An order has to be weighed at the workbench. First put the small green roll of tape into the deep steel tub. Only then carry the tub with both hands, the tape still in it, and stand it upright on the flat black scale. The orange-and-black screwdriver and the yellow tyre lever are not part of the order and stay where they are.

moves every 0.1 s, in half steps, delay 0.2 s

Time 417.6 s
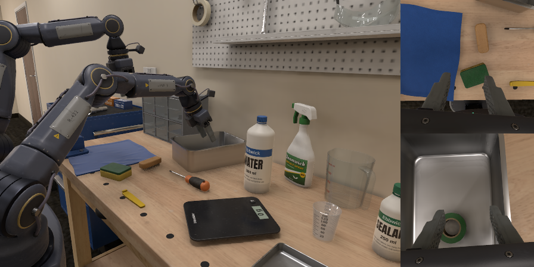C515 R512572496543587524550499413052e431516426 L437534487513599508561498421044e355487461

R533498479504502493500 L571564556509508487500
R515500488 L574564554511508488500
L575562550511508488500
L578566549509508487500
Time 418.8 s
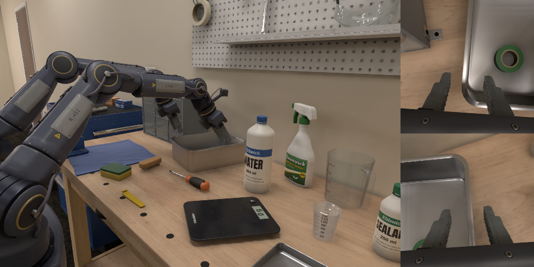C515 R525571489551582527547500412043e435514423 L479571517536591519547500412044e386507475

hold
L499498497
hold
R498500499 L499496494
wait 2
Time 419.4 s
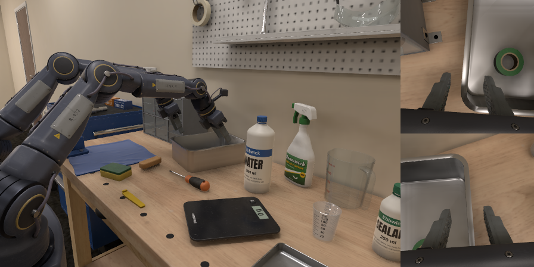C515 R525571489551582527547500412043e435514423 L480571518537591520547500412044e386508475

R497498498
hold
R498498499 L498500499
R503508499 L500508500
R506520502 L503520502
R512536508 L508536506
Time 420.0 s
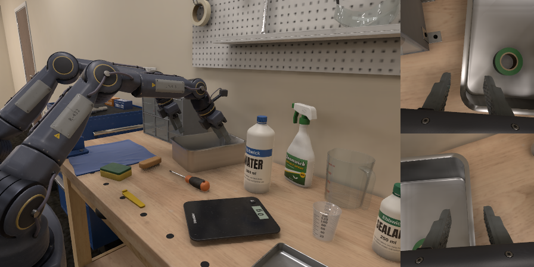C515 R525571489551582527547500412043e435514423 L480571517537591520547500412044e386508475

R516546513 L512550511
R517550511 L512554511
R516544508 L512546508
R509528504 L508528503
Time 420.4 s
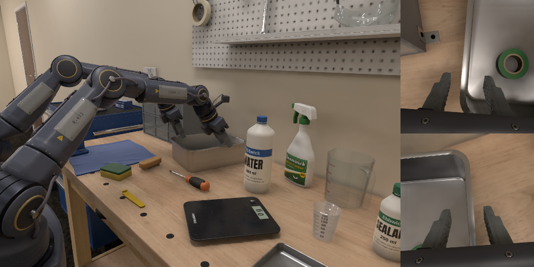C515 R528578491550582527547500412043e438519425 L482579519537591520547500412044e389511476

R504514501500500500460 L504516501500500500460
R500506500500500500460 L500506500500500500460
R500502500500500500460 L498504499500500500460
L498500499500500500464
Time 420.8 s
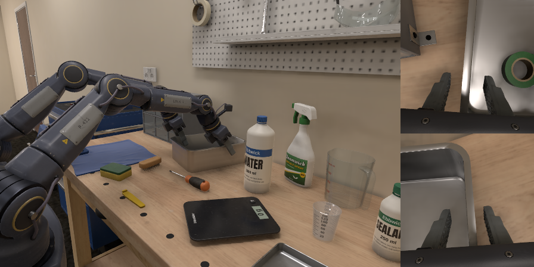C515 R530585492550582527547500412043e440523427 L484586520537591520547500412044e392515478

R499498497500500500466
hold
hold
hold
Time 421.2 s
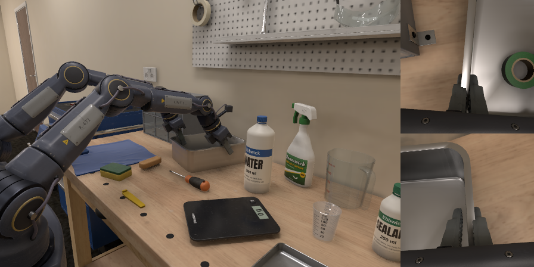C515 R530586492550582527547500412005e441524427 L484587520537591520547500412003e392515478

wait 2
R496490499 L498492496
R495480497 L496482495
R488462492 L489462491
R479448484 L481448482
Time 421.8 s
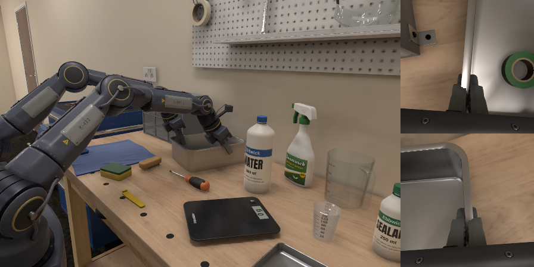C515 R530585492550582527547500412002e441524427 L484586520537591520547500412003e392515478

R462446470e459454485 L465446470501502498500
R449452457e443442477 L452452456
R439468440e439436465 L441470441
R436482426 L437484425
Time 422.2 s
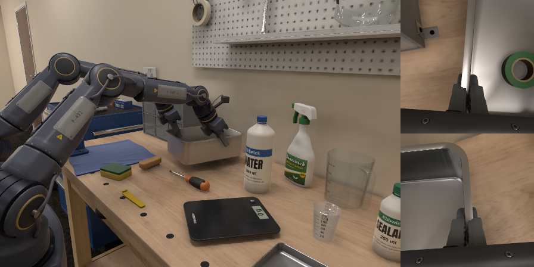C515 R525576488550582527547500412002e436516424 L478577516537591520547500412003e386508475

R439494414500500500500 L441492412
R446496404 L448496405
R459498399 L459498399
R469500395 L469498395
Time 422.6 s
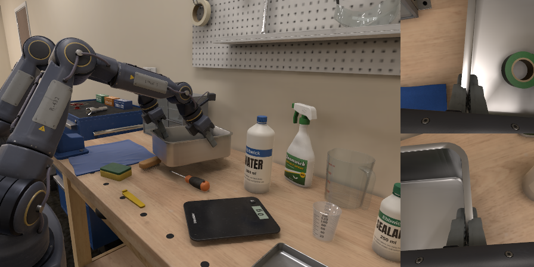C515 R512573472551582527547500412002e423502414 L466574500537591520547500412003e373496468

R478500389 L479498390
R487500390 L488498391
R494500390 L496500390
R501500390 L504500390
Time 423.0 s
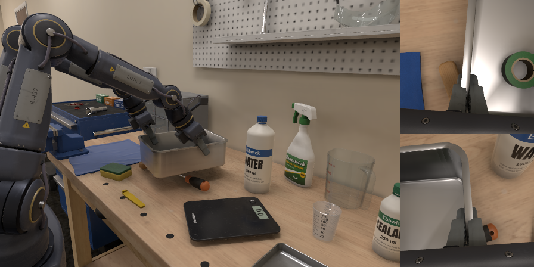C515 R507573450551582527547500412002e417491399 L460574478537591520547500412003e367490459

R508500387 L509498388
R514498389 L515498390
R520498393 L522500395
R525500394 L528500396
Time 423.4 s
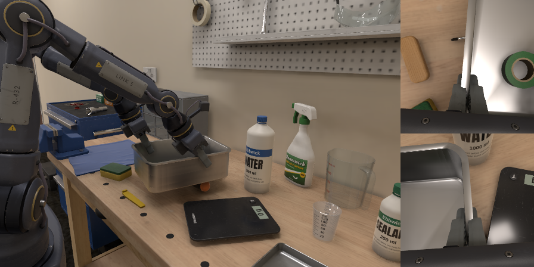C515 R508573426551581528547500412002e418485381 L461574454537591520547500412003e368488449

R531500396 L534500395
R536500399 L538500400
R542500401 L545500403
R546500406 L549500408
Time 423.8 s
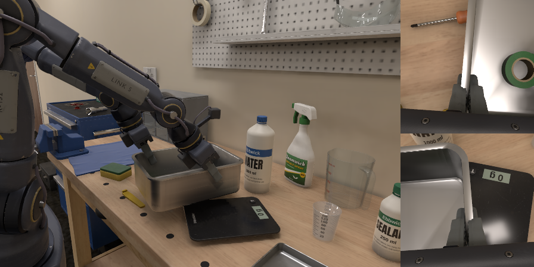C515 R514574404551581528547500412002e423484363 L467574432536591520547500412003e374490438

R548502414 L550502413
R545502424 L547502426
R534502446 L535500447
R520500466 L524500468
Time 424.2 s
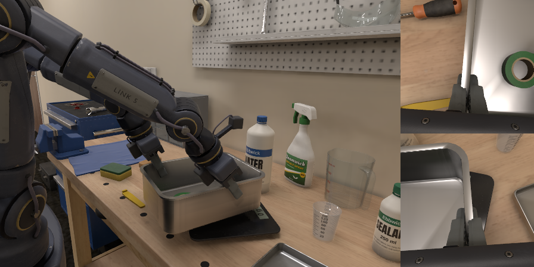C515 R525574385551581528547500412002e429486351 L478575413536591519547500412003e385496427

R507498486 L510498485
hold
hold
hold
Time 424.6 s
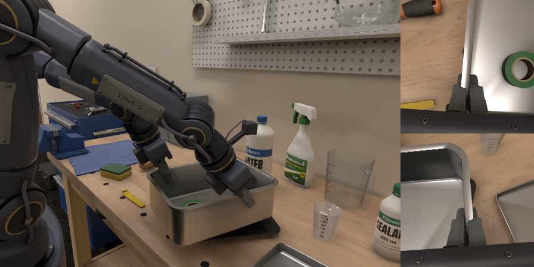C515 R529575378551581527547500412002e432486352 L482576406536591519547500412003e390501422

R497506501 L497504501
R496516499 L497514501
R496526499 L499524502
R497528501 L499526502
R497520501499500502500 L498518499
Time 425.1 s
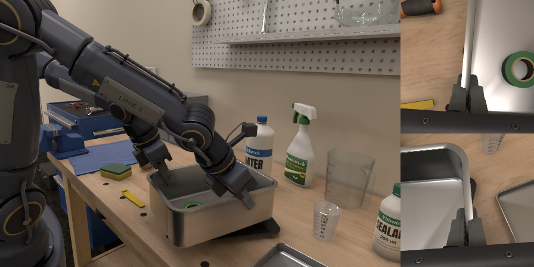C515 R529577378551581527547500412002e433487353 L482578406536591519547500412003e390501421

R496510499499500502533 L498510499501500498533
R496502499
L497502501
R496502499
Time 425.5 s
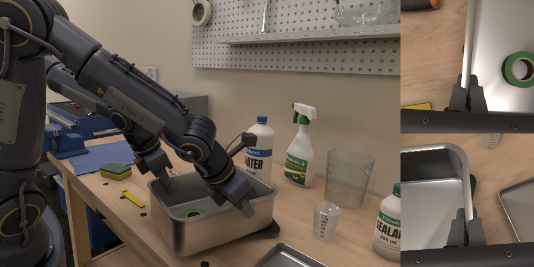C515 R529581379551581527547500412002e436487355 L483582406536591519547500412003e391502421

hold
hold
L497498501501500498500
hold
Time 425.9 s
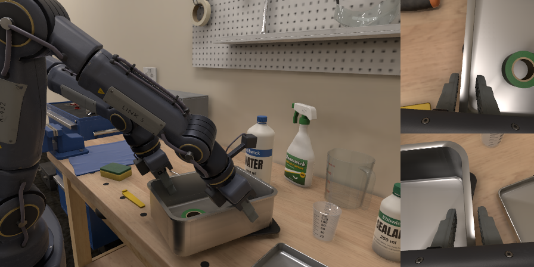C515 R529582379551582527547500412035e436487355 L483583406537591519547500412030e392502420

hold
hold
hold
R494498501 L496498502
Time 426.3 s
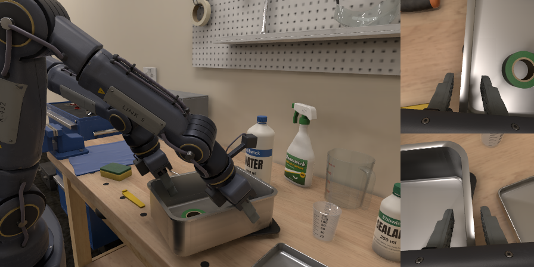C515 R529582379551582527547500412035e436487355 L483583406537591520547500412036e391502420

L495498504
hold
R497496501
hold
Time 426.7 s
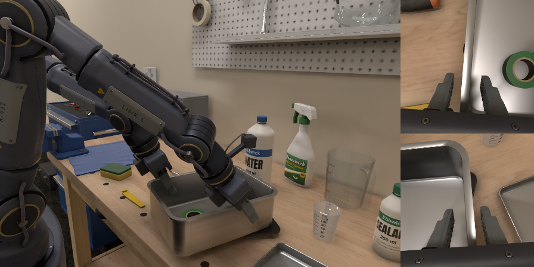C515 R529582379551582527547500412035e436487355 L482583407537591520547500412036e391502420

R497494501 L496496499
R496484499 L496486499
R494470498 L494470498
R491446499 L493446496
R489426498 L492426497
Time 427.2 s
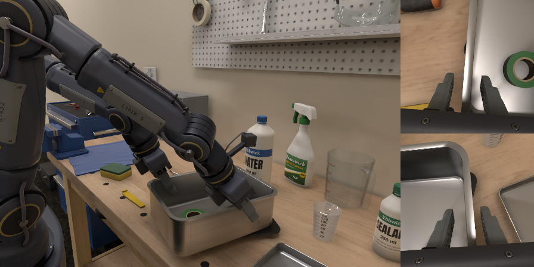C515 R529581379551582527547500412035e435487355 L482582407537591520547500412036e391502421

R488418497 L491420496
R488420497 L491420496
R492440494 L492440497
R495460497e494510458 L496460499
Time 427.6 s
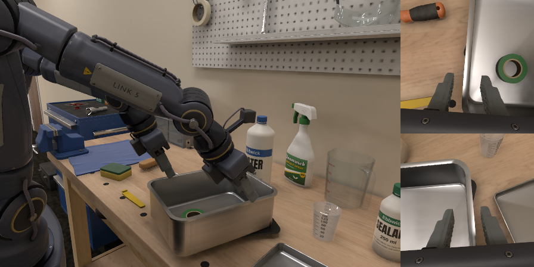C515 R527567378551582527547500412035e428486345 L481568406537591520547500412036e387499422

R496478499e498508477 L497480501
Re500502493
L497498501
hold
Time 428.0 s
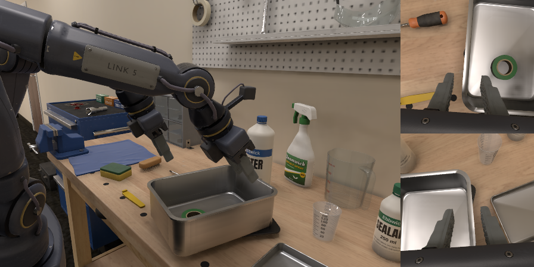C515 R527558378551582527547500412035e426489335 L480559406537591520547500412036e386497422

hold
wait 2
R494498501
hold
hold
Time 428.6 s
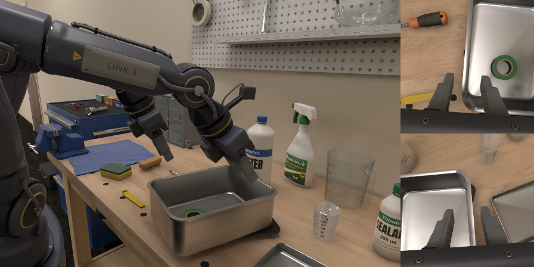C515 R526558377551582527547500412035e426489335 L480559406537591520547500412036e386497422

R497498501
hold
hold
hold
hold
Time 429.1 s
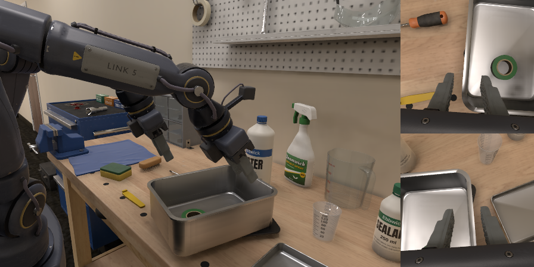C515 R526558378551582527547500412035e426489335 L480559406537591520547500412036e386497422

hold
hold
hold
hold
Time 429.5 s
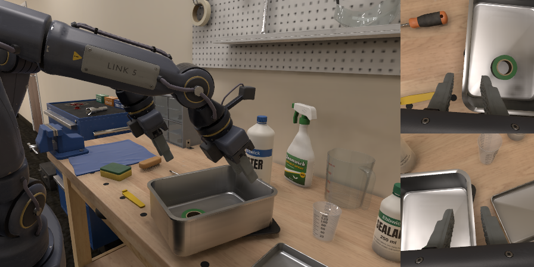C515 R526558378551582527547500412035e426489335 L480559406537591520547500412036e386497422

hold
hold
hold
hold
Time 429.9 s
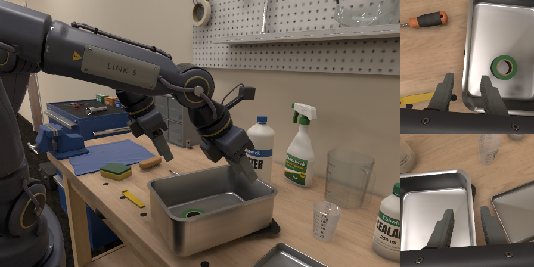C515 R526558378551582527547500412035e426489335 L480559406537591520547500412036e386497422

done
